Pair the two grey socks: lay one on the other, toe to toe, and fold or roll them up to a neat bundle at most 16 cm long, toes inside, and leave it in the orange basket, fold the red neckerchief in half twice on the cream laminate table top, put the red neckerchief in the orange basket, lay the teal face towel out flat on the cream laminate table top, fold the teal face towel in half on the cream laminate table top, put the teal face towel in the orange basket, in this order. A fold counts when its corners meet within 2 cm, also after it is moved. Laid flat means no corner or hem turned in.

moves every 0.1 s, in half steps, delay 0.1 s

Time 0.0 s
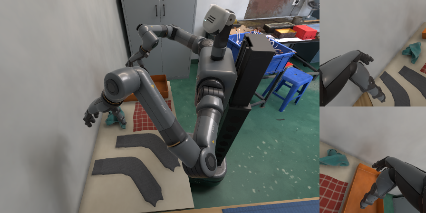C546 R458635461500600500402500521096t517487622i529606624m506607625r482607621e519607536 L447611342499600500598501479096t517513622i529394623m506393625r482393621e527627305

hold
R500496500 L500496500
R500486500e500486500 L500486500e500486500
R500472500e500472500 L500472500e500472500
R500460500e500462500 L503460501e500462500
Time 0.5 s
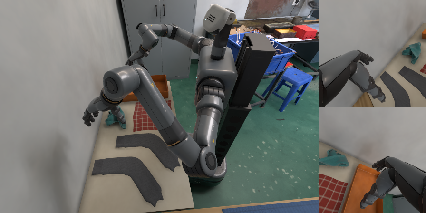C546 R458634461500600500402500521096t517487622i529606624m506607625r482607621e519606536 L447610342500600500598500479096t517513622i529394623m506393625r482393621e527625305

R503452501e500458500 L503452501e498454501
R502448499e500454500 L500448500e498450501
R500450500e500452500 L500450500e500452500
R500456500e500454500 L500456500e500456500
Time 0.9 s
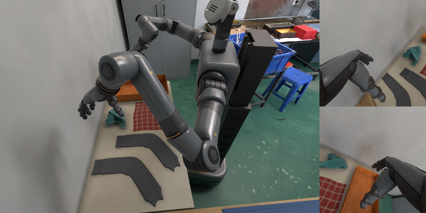C546 R458623461500600500402500520096t517487622i529606624m506607625r482607621e519597535 L447599342499600500598500479096t517513622i529394623m506393625r482393621e527616305

R500456500e500456500 L500456500e500456500
R500456500e500456500 L500456500e500456500
R500458500e500456500 L500458500e500458500
R500458500e500458500 L500458500e500458500
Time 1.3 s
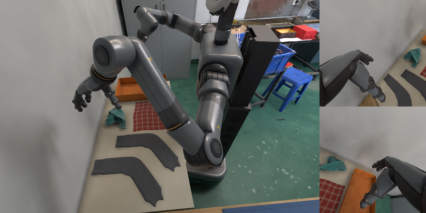C546 R458613461500600500402500520096t517487622i529606624m506607625r482607621e519587535 L447589342499600500598500479096t517513622i529394623m506393625r482393621e527606305

R501460502e500460500 L500460500e500460500
R500458500e500458500 L500458500e500458500
R500458500e500458500 L501458502e500458500
R500460500e500460500 L501460502e500460500
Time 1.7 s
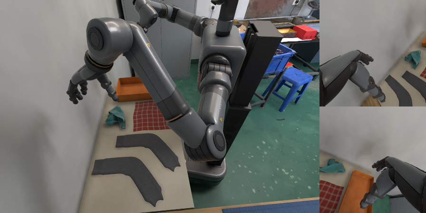C546 R458604461500600500402500521096t517487622i529606624m506607625r482607621e519578535 L447580342499600500598500479096t517513622i529394623m506393625r482393621e527597305

R500468500e501464502 L500468500e502466499
R500480500e501472502 L500480500e503478501
hold
hold
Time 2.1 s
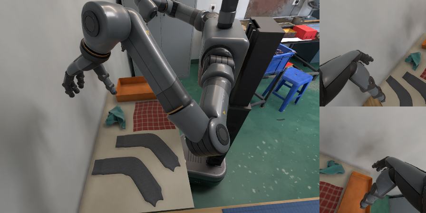C546 R458599461500600500402500521096t517487622i529606624m506607625r482607621e519570536 L447575342499600500598501479096t517513622i529394623m506393625r482393621e527590305

hold
hold
hold
B500500501
B500500506
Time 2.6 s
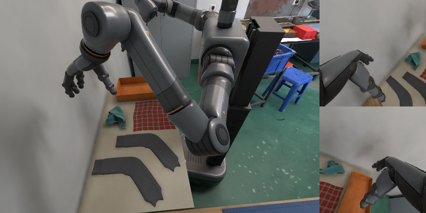C546 R458599461500600500402500521096t517487622i529606623m506607625r482607621e519570536 L447575342499600500598501479096t517513622i529394623m506393625r482393621e527590305

B499500514
B498500524
L502500496 B497500533
R502498496 B497500541
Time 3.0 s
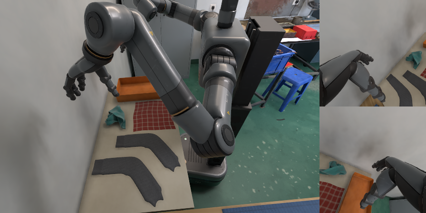C546 R457599457500600500401500517096t517487622i529606623m506607625r482607621e516570533 L450575338500600500598500482096t517513622i529394623m506393625r482393621e532590304

B497500548
L501498497 B496500554
B495500559
R502500499 B495500565
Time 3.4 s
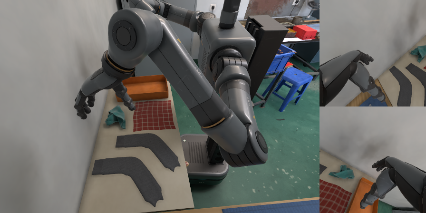C546 R455599439500600500400500503096t517487622i529606623m506607625r482607621e503570523 L465575320500600500600500496096t517513622i529394623m506393625r482393621e551590298

L504500500 B495500571
B494500576
L502500499 B494500579
R502498499 B494500582
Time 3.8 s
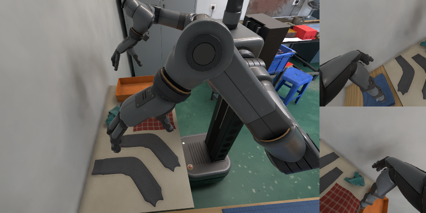C546 R457599417500600500401500486096t517487622i529606623m506607625r482607621e486570505 L488575302500600500599500514096t517513622i529394623m506393625r482393621e580590295

B494499584
B493499585
B493499585
B493500584
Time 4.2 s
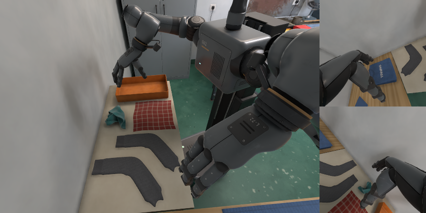C546 R467599383500600500409500459096t517487622i529606623m506607625r482607621e472570480 L528575281500600500592500540096t517513622i529394623m506393625r482393621e614590298

B494500582
B494500580
R498500501 B494500576
B494500572
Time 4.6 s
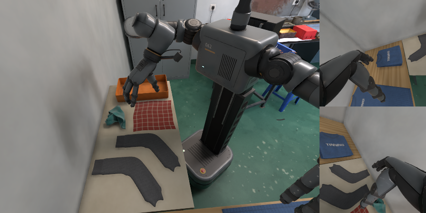C546 R483599357500600500421500439096t517487622i529606623m506607625r482607621e465570452 L567575273500600499579501561096t517513622i529394623m506393625r482393621e646590310

B495500567
B496500561
B496500554
R497500502 B496500547
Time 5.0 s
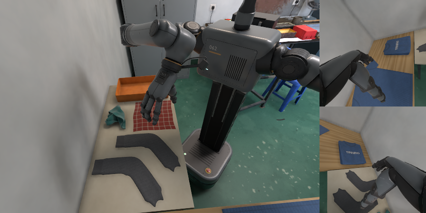C546 R501599339500600500435500424096t517487622i529606623m506607625r482607621e464570428 L601574273500600499565501576096t517513622i529394623m506393625r482393621e670590326

L497500502 B497500539
L497498502 B497500532
R498500501 B498500523
B499500515
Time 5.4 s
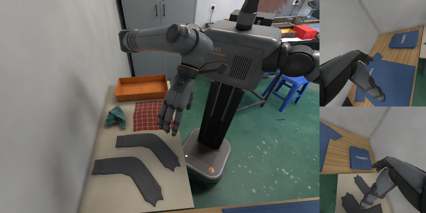C546 R513599330500600500444500417096t517487622i529606623m506607625r482607621e466570414 L618575276500600499556501583096t517513622i529394623m506393625r482393621e683590338

R496500500 L496500500 B500500507
hold
R498500501
hold
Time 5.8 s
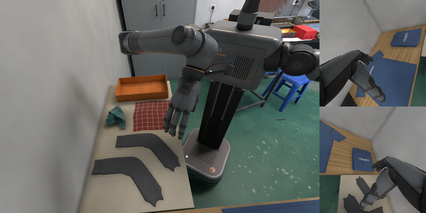C546 R516599328500600500448500415096t517487622i529606623m506607625r482607621e466570411 L624575278500600499553501585096t517513622i529394623m506393625r482393621e686590341

hold
hold
hold
hold
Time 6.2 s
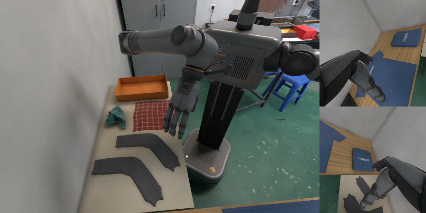C546 R516599328500600500447500415096t517487622i529606623m506607625r482607621e466570411 L624574278500600499553501585096t517513622i529394623m506393625r482393621e686590341

hold
R504502502501500497500
R514506503501500490500
R525512506503500482500
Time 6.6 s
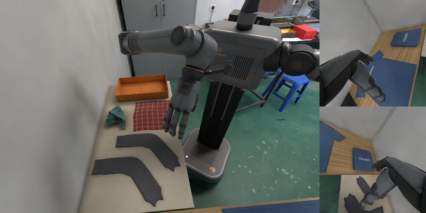C546 R517599328501600500447500415096t517487622i529606623m506607625r482607621e466570411 L624574278500600499553501585096t517513622i529394623m506393625r482393621e686590341

R536516508505498473500e496514505
R544516510505500466500e496520505
R555516515507502458500e496528505
R566512518508502450500e495528508
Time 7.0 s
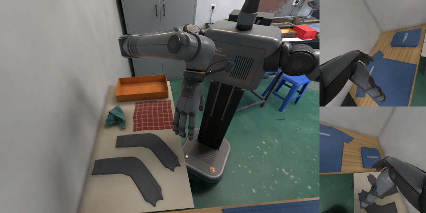C546 R526602330523597503449515415096t517487622i529606623m506607625r482607621e466573411 L624575278500600499553501585096t517513622i529394623m506393625r482393621e686590341

R572504521512506440500e494532509
R576494523516510431500e496540512
R576480523519512424500e497546514
R573462522521516418500e496550519
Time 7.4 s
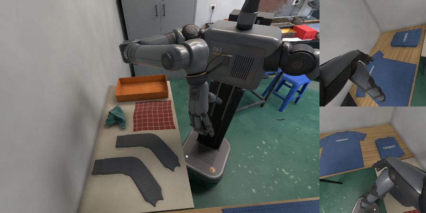C546 R543601335564576509459544420096t517487622i529606623m506607625r482607621e465581413 L624574278500600499553501585096t517513622i529394623m506393625r482393621e686590341

R566446518529522411500e498558520
R551428510535526405500e501556521
R528414499541528401500e501558528
R501404487548530396500e503560531
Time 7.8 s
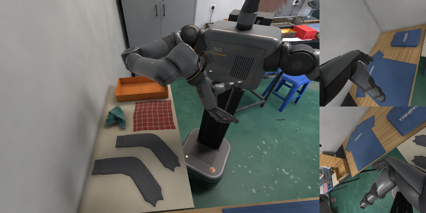C546 R557587338598519506489579439096t517487622i529606623m506607625r482607621e465591417 L624575278500600499553501585096t517513622i529394623m506393625r482393621e686590341

R469394473552534391500e507560533
R433394457556536387500e508564540
R397402445558538383500e511560540
R361420434561540379500e513558544
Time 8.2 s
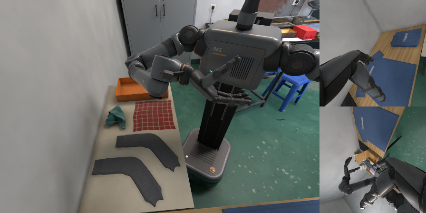C546 R548562330580446475546583469096t517487622i529606623m506607625r482607621e466603423 L624575278500600499553501585096t517513622i529394623m506393625r482393621e686590341

R329450431562540378500e516556544
R306492433567540377500e518554548
R298540443571536377500e522552550
R302588457573532376500e523550552
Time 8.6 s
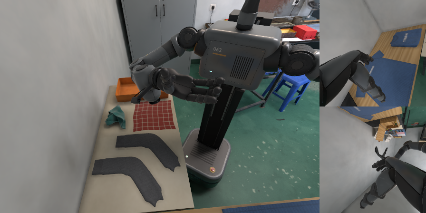C546 R514553316515427433590538478096t517487622i529606623m506607625r482607621e468614433 L624575278500600499553501585096t517513622i529394623m506393625r482393621e686590341

R318630473571530377500e526546552
R345664494571528380500e529544553
R376688517570526382500e529540553
R405698541571524387500e529534553
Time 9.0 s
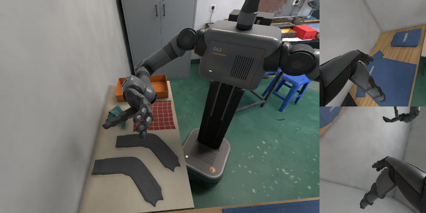C546 R470585309453498412582463457096t517487622i529606623m506607625r482607621e473623444 L624574278500600499553501585096t517513622i529394623m506393625r482393621e686590341

R428688562567526396500e528526551
R443662578562528411500e524518549
R446630591557532429500e519510545
R448600597551532442500e511502540
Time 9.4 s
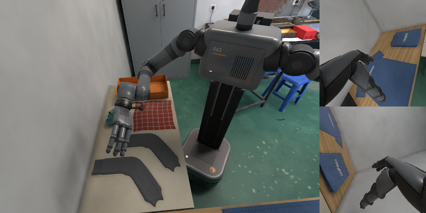C546 R456622321461563433541447426096t517487622i529606623m506607625r482607621e478628455 L624574278500600499553501585096t517513622i529394623m506393625r482393621e686590341

R450578600546534452500e507496538
R453562598542534462500e507492533
R460548594539532468500e505492527
R468536589534528471500e503492524
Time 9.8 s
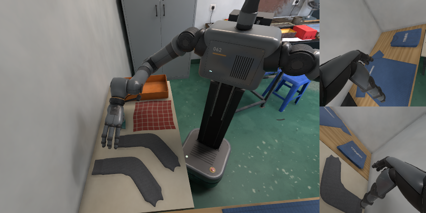C546 R445643346480594471499470404096t517487622i529606623m506607625r482607621e481628464 L624574278500600499553501585096t517513622i529394623m506393625r482393621e686590341

R476528579529526475500e502492522
R482522568525522480500e502492518
R486516556521518484500e501492516
R490510544517516489500e500494512
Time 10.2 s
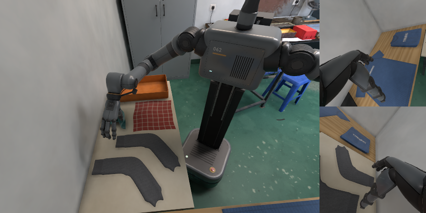C546 R441649363495600493479492403096t517487622i529606623m506607625r482607621e482626469 L624574278500600499553501585096t517513622i529394623m506393625r482393621e686590341

R494508532512512493500
R498504520507506496500
R498500508503502498500
hold
